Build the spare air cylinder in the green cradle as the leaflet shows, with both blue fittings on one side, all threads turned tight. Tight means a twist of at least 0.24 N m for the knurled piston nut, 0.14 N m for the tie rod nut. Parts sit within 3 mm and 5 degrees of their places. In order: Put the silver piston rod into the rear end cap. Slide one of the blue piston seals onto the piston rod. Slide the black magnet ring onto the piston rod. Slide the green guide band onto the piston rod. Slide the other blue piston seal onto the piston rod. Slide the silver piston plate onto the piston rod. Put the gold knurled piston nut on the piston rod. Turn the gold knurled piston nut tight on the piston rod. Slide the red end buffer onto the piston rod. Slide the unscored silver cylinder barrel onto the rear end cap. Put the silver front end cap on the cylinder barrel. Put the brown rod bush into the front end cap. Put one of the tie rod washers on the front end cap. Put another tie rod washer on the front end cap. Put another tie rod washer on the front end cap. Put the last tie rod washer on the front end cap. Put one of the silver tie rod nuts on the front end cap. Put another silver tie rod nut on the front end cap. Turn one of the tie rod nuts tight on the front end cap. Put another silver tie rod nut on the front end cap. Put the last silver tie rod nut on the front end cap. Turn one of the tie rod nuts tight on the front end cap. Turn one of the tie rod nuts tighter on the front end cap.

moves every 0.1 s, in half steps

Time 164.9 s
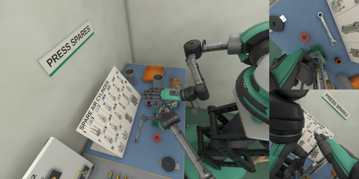C549 R516646347456589512414454523030t555604574i527643597m504653601r482644598l460623585e576613420 L523660342513541590505409541000t521456580i517451625m506456575r490460566l478461560e559618235

L490502503500498500500
L503500487500510500500i499500500
L518500478500520500500i500501500
L532500484500526500500
L537500497500528500500
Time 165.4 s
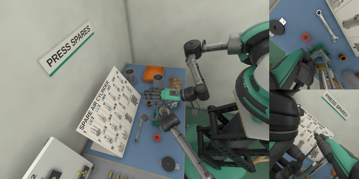C549 R516646347456589512414454523030t555604574i527643597m504653601r482644598l460623585e576613419 L528660339526541587512409539000t521456580i517452625m506456575r490460566l478461560e560617233

L528500511500522500500
L513500518499516498500e487500513
L500500518
L491502513500502500500
L487500506501494502500
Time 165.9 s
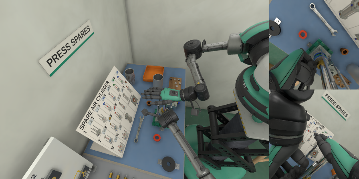C549 R516646347456589512414454523030t555604574i527643597m504653601r482644598l460623585e576613419 L530660342535541584515409538000t521456580i517452625m506456575r490460566l478461560e557618236

L484500499501486502500
L479500499500480500500
L474500502500480500500
L473500509503480501500
L479502515503480501500
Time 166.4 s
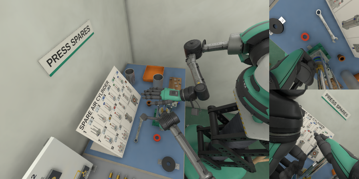C549 R516646347456589512414455523030t555604574i527643597m504653601r482644598l460623585e576613420 L526660340522541588509409540000t521456580i517451625m506456575r490460566l478461560e559617234

L487500518500482500500i500501500
L492500520500484500500i500501500
L498500519502490499500i500502499
hold
Li500503499
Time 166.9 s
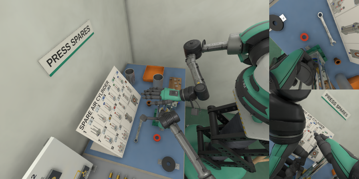C549 R516646347456589512414454523030t555604574i527643597m504653601r482644598l460623585e576613420 L522660342512541590505409541000t521456580i517450625m506456575r490460566l478461560e558618235

hold
hold
hold
L507500510i501504499
hold
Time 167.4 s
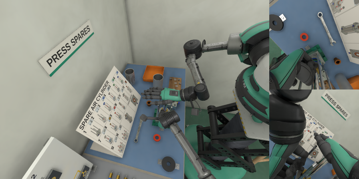C549 R516646347456589512414454523030t555604574i527643597m504653601r482644598l460623585e576613420 L522660342512541590505409541000t521456580i517451625m506456575r490460566l478461560e558618235

L499500503
L496500496502504499500i500503499
L504500485500512500500
L518502478500520500500i499499500
L530500485500526500500i500498501
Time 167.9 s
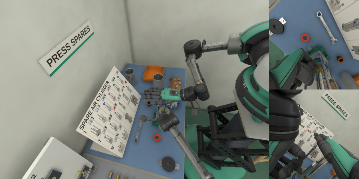C549 R516646347456589512414454523030t555604574i527643597m504653601r482644598l460623585e576613419 L525660339522541589509409540000t521456580i518455624m506456575r490460566l478461560e559617233

L537500497500526500500
L527500509500522500500i500498501
L515500517499516498500
L500500518
L492502515
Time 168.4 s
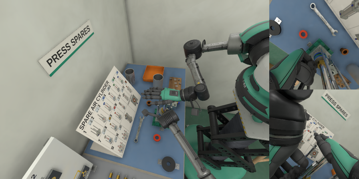C549 R516646347456589512414454523030t555604574i527643597m504653601r482644598l460623585e576613419 L531660342535541584515409538000t521456580i518453624m506456575r490460566l478461560e558618235

L487500504500494500500
L481500498501486502500
L477500498501482502500i500499500
L474500502501480502500
L476500510501480502500
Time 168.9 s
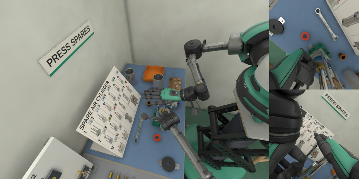C549 R516646347456589512414455523030t555604574i527643597m504653601r482644598l460623585e576613420 L526660340523541588510409540000t521456580i517451625m506456575r490460566l478461560e559617234

L481500516500480500500
L487500520502482499500i500502500
L490500521503484501500
L490500512502490499500i500504499
L491500500502500499500i500502499
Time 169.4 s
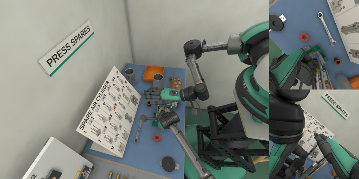C549 R516646347456589512414454523030t555604574i527643597m504653601r482644598l460623585e576613420 L522660342513541590505409541000t521456580i517452625m506456575r490460566l478461560e558618235

L503500487500512500500
L518502478500520500500i500499500
L530500485500524500500i500498501
L535500498500526500500i500498501
L528500511500522500500
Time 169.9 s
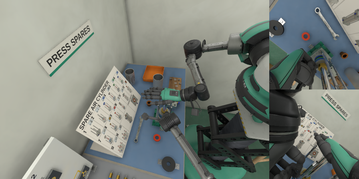C549 R516646347456589512414454523030t555604574i527643597m504653601r482644598l460623585e576613419 L529660339530541586513409539000t521456580i518453624m506456575r490460566l478461560e560617233

L515500517500516500500i499499500
L502500517e486500516
L491500513
L487500506500494500500i500498501
L482500500500486500500
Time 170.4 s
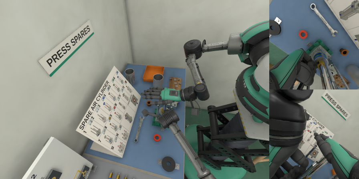C549 R516646347456589512414454523030t555604574i527643597m504653601r482644598l460623585e576613419 L530660342534541585515409538000t521456580i517454624m506456575r490460566l478461560e558618236

L477500498500482500500i500498501
L474500502500480500500
L476500510501480502500i500498501
L481502516503482501500
L487502518502482499500
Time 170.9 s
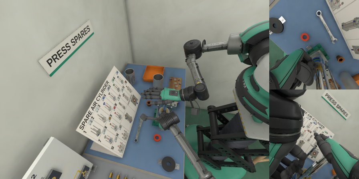C549 R516646347456589512414455524030t555604574i527643597m504653601r482644598l460623585e576613420 L524660341518541589507409540000t521456580i517451625m506456575r490460566l478461560e559617234

L489500519500482500500
L490500512
L491502500502500499500
L503502487502512499500i499500500
L518500478500520500500
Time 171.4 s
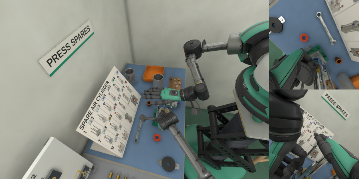C549 R516646347456589512414454523030t555604574i527643597m504653601r482644598l460623585e576613419 L523660341518541589507409540000t521456580i517452625m506456575r490460566l478461560e558617234

L531500482500524500500
L537500497500526500500
L528500511500522500500i500501500
L515500517500516500500
L500500518500510500500
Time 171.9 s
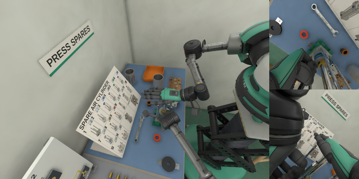C549 R516646347456589512414454523030t555604574i527643597m504653601r482644598l460623585e576613419 L531660341534541585515409538000t521456580i517452624m506456575r490460566l478461560e559617234

L492502515499502498500
L487500504500492500500
L483500497500484500500
L479500497500482500500
L475500504501482502500
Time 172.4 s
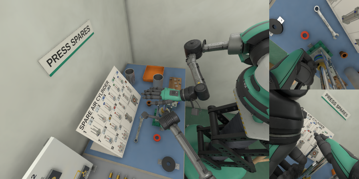C549 R516646347456589512414455524030t555604574i527643597m504653601r482644598l460623585e576613419 L528660340527541587511409540000t521456580i517452625m506456575r490460566l478461560e559618235

L476500510501480502500
L481500516500480500500
L487500520502482499500
L490500521503484501500
L490500512
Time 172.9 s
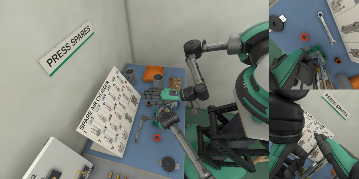C549 R516646347456589512414454524030t555604574i527643597m504653601r482644598l460623585e576613420 L523660342513541590505409541000t521456580i517451625m506456575r490460566l478461560e558618235

L491502500
L503500487500510500500
L518500478500520500500
L530500485500526500500
L535500498500528500500
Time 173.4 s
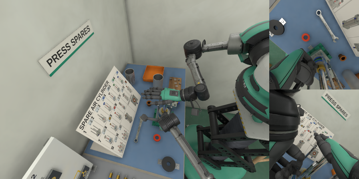C549 R516646347456589512414454523030t555604574i527643597m504653601r482644598l460623585e576613419 L527660339526541587512409539000t521456580i517452624m506456575r490460566l478461560e560617233

L528500511500522500500e492498506
L515500517499516498500
L502500517
L491500513
L487500504500492500500
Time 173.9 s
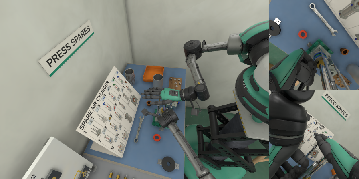C549 R516646347456589512414454523030t555604574i527643597m504653601r482644598l460623585e576613419 L530660342535541584514409539000t521456580i517452625m506456575r490460566l478461560e557618236

L484500499501484502500
L479500497501482502500
L474500502501482502500
L473500509501480502500
L479502515502480499500
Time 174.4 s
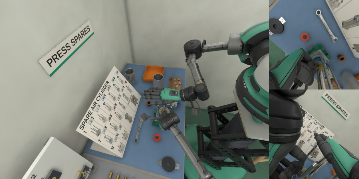C549 R516646347456589512414455523030t555604574i527643597m504653601r482644598l460623585e576613420 L526660340522542588510409541000t521456580i517451625m506456575r490460566l478461560e559617234

L487500520502482499500
L493500521502484499500i500502499
L498500519502490499500
hold
Li501503499
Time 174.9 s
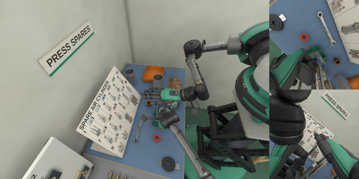C549 R516646347456589512414454524030t555604574i527643597m504653601r482644598l460623585e576613420 L522660342512541590505409541000t521456580i517451625m506456575r490460566l478461560e558618235

Li500500501
hold
Li500503499
Li500504498
L505500506
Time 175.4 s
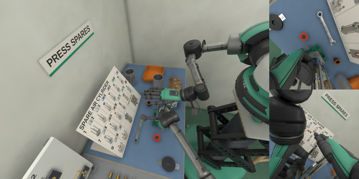C549 R516646347456589512414454523030t555604574i527643597m504653601r482644598l460623585e576613419 L522660343512541590505409541000t521456580i517452624m506456575r490460566l478461560e558618235

L500500500i500502499
L496498493500504500500
L504500482500512500500i500501500
L518500478500520500500i500499500
L530500485500526500500
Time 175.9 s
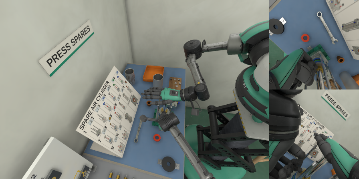C549 R516646347456589512414454523030t555604574i527643597m504653601r482644598l460623585e576613419 L525660339522541589509409540000t521456580i518455623m506456575r490460566l478461560e559617233

L535500498500528500500i499497501
L527502509500522500500
L515500517499516498500
L500500518
L492500515
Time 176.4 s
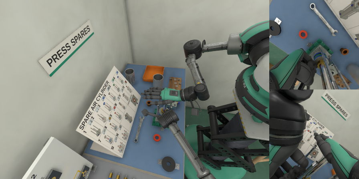C549 R516646347456589512414454523030t555604574i527643597m504653601r482644598l460623585e576613419 L530660342535541584515409539000t521456580i517452625m506456575r490460566l478461560e558618235

L487500506500492500500
L483500497501484502500
L476500496501482502500i500501500
L474500502501480502500
L473500509501480502500
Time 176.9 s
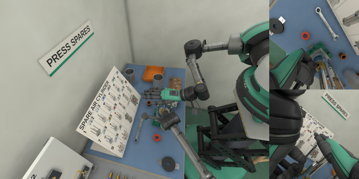C549 R516646347456589512414455524030t555604574i527643597m504653601r482644598l460623585e576613420 L527660340524542588510409540000t521456580i517452625m506456575r490460566l478461560e559618234

L476500514503480501500
L481500521503482501500
L486500521501482502500
L484500513
L486500503502500499500i500501500e495494503
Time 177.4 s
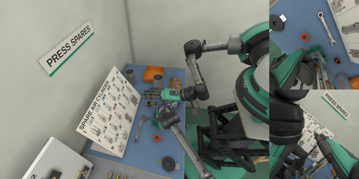C549 R516646347456589512414455524030t555604574i527643597m504653601r482644598l460623585e576613420 L522660342513541590505409541000t521456580i517453624m506456575r490460566l478461560e559618235

L500500491502510499500
L518500478500520500500
L531500482500526500500
L537500497500526500500
L528500511500522500500
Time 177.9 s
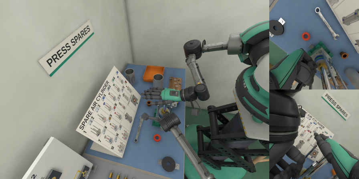C549 R516646347456589512414454523030t555604574i527643597m504653601r482644598l460623585e576613419 L529660339528541587512409539000t521456580i517452625m506456575r490460566l478461560e559616233

L515500517500516500500
L500502518500508500500
L491500513
L487500504500494500500
L484500499500486500500
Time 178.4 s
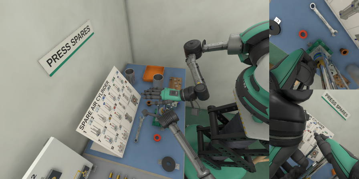C549 R516646347456589512414454524030t555604574i527643597m504653601r482644598l460623585e576613419 L530660342533541585514409538000t521456580i517452625m506456575r490460566l478461560e558618236

L477500498500480500500
L472498498500478500500
L468498503501478502500
L463500507500478504500
L460500513500478504500i501503499
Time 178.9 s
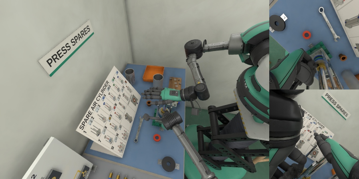C549 R516646347457589512414455524030t555604574i527643597m504653601r482644598l460623585e576613420 L528660340519542589507409541000t521456580i517449625m506456575r490460566l478461560e559617234

L464500522502480504500i501504499
L474502524
L490502521503496501500
Li501506498
Li501506498
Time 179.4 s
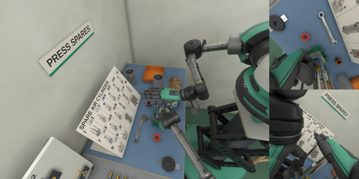C549 R516646347456589511414455524030t555604574i527643597m504653601r482644598l460623585e576613420 L523660341512542590505409542000t521456580i517449625m506456575r490460566l478461560e558618235

Li501507498
R502520499 L497500517i501508497
R502522499 L492500511
R502524499 L488500504503502501500i501506498
L499502489502510499500i501504499
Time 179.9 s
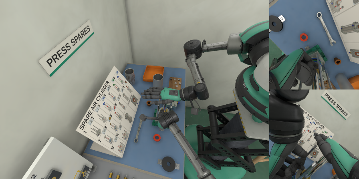C549 R516646347456589511414454524030t555604574i527643597m504653601r482644598l460623585e576613420 L522660342514541590506409541000t521457580i518456623m506456575r490460566l478461560e558618235

L514500479502516499500i501503499
L524500481500522500500i500501500
L530500492500524500500i499497501
L524500504500518500500
L515500513499514498500
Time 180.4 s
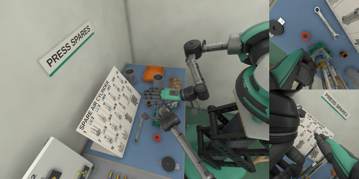C549 R516646347456589512414455524030t555604574i527643597m504653601r482644598l460623585e576613419 L529660339530541586513409539000t521456580i518455623m506456575r490460566l478461560e560617233

L502500517
L491500518
L490500512500496500500
L487500509501492502500i500498501
L484502508501490502500i500498501
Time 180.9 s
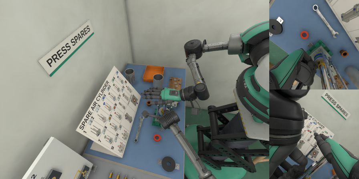C549 R516646347456589511414455524030t555604574i527643597m504653601r482644598l460623585e576613420 L530660341530541586513409539000t521456580i518455624m506456575r490460566l478461560e558618235

L481502507501490502500i500497501
L479502508501490502500i499496501
L477502507501488502500
L474502506501488502500
L470502508501488502500
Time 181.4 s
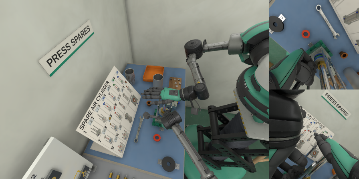C549 R516646347457589511414455524030t555604574i527643597m504653601r482644598l460623585e576613420 L530660341525541588509409540000t521456580i518455624m506456575r490460566l478461560e559618234

L469502509501488502500i499495502
L465504511502486504500
L463504512502486504500i499495502
L461502515500486504500i499494502
R491504504500500500500 L493504504499502498500i499494502
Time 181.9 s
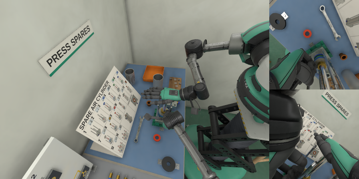C549 R516646347458590511413457524030t555604574i527643597m504653601r482644598l460623585e577613420 L529659341520541589507409541000t521456580i517452625m506456575r490460566l478461560e559618234

L491504504499500498500
L495506507499498498500i500498500
Li501500500
Li501500500
Li500503499
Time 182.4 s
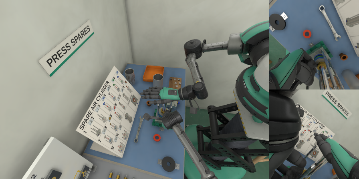C549 R515646348458590511413456524030t555604574i527643597m504653601r482644598l460623585e576613420 L529660341521542588506409541000t521456580i517449626m506456575r490460566l478461560e559618234

L495504503503506501500i500503499
L497504499504518504500i500503499
L496502493504518507500i500503499
R500506500500500500500 L487502482503504505500
R500500500 L479502472501492502500
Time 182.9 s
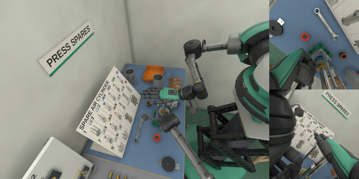C549 R515646348458590511413456524030t555604574i527643597m504653601r482644598l460623585e576613420 L527661338527540588513408538000t521456580i517452624m506456575r490460566l478461560e560617233

R500490500 L480500461500488500500
R498472501 L485494456500492500500
R500452500 L491482455500496500500
R503436501e491470500 L496466466
R503420501e488462499 L500448482
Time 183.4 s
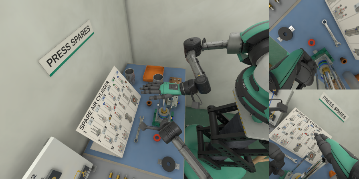C549 R515634348458590511413456524030t555604574i527643597m504653601r482644598l460623585e575609420 L524655328522540589511408539000t521456580i517452624m506456575r490460566l478461560e565612226

R501420502e489466496 L500442496
R500436500e491474496 L501450502
R500456500 L501466502
R500480500 L500484500
hold
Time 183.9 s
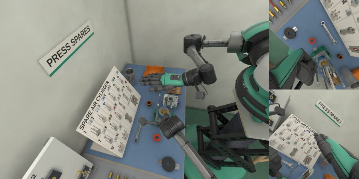C549 R515622348458590511413456524030t555604574i527643597m504653601r482644598l460623585e573603420 L524646328522540589511409539000t521456580i517452624m506456575r490460566l478461560e564608225

hold
hold
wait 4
R502518499501500502500 L506516504500502500500
R504538498 L514532506500504500500
R504554500501500502500 L521542510500506500500
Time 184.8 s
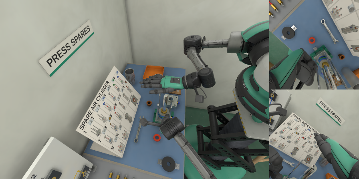C549 R516627347457589511414455524030t555604574i527643597m504653601r482644598l460623585e574605420 L526650329524540588511408539000t521456580i517453624m506456575r490460566l478461560e564609225

R504562500502500504500 L523546511499508498500
R504564498e507522501 L521546514499508498500
R504562498501500502500e505518502 L516540519500506500500
R503552501501500502500 L508528525
R502540499 L499514530
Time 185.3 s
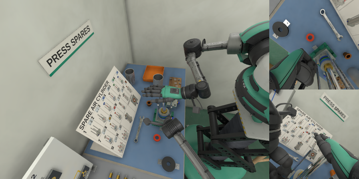C549 R516643348455588513415453523030t555604574i527643597m504653601r482644598l460623585e576612420 L530660334529540587513408538000t521456580i517452624m506456575r490460566l478461560e564615228

R500528500 L493504530498500501500
R500522500 L495502530i500502500
R501522502 L493500521i500500501
R498526501 L495500516
R499528503 L494500514
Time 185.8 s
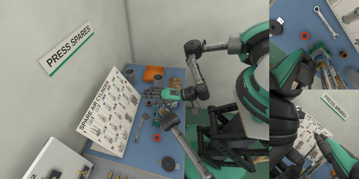C549 R516645347454588512415453523030t555604574i527643597m504653601r482644598l460623585e576613420 L529661340529541587513409539000t521456580i517453624m506456575r490460566l478461560e560618234

L494500514i500501500
L492500511i500500501
L494502510
hold
hold
L491500509502498499500i500498501
